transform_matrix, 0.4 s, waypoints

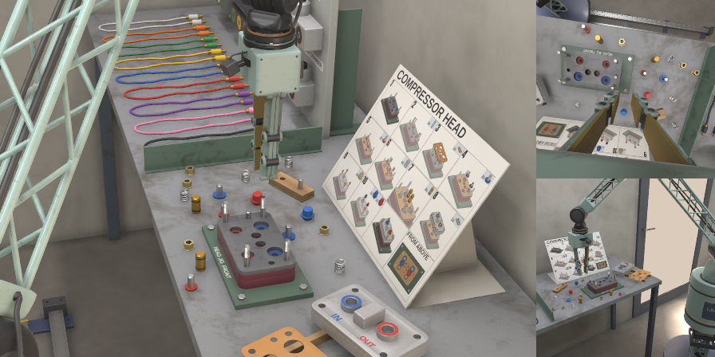R 157 -806 143, 0 1 -100, 76 -65 0, 30. Base. Camera -591 392 930, 45 -74 -50, -84 -54 3
matrix: 0.649 0.761 -0.001 0.157 0.761 -0.649 0.005 -0.806 0.004 -0.004 -1.000 0.143; gripper: 0.030
base: 0.000 0.000 0.000

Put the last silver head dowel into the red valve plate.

matrix: 0.648 0.761 0.003 0.159 0.761 -0.648 0.004 -0.939 0.005 -0.001 -1.000 0.094
